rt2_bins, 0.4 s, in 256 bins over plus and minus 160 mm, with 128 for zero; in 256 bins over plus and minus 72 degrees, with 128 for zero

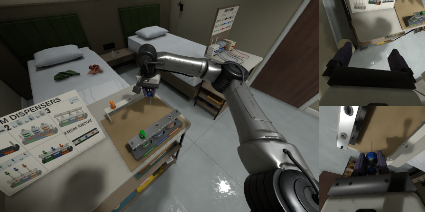R 527 -353 254, 0 0 -100, 86 50 0, 28. L 335 399 327, 61 -48 -63, -57 -82 7, 94. Base. Head -49 47. Camera 212 -60 622, 44 -51 -74, -76 -66 0

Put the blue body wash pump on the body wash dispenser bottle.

0 80 157 128 129 127 205 255 128 128 128 128 128 128 0 128 128 128 128 128
